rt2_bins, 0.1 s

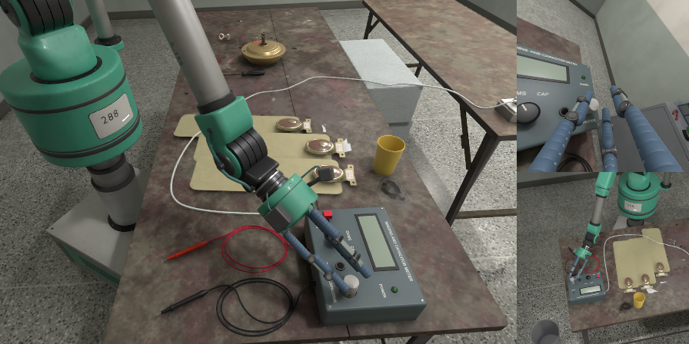R 961 -188 140, 86 -18 -48, 47 -10 88, 43. Camera 963 -513 663, -36 63 -69, 88 48 -3

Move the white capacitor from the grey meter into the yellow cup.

0 128 128 128 132 149 128 169
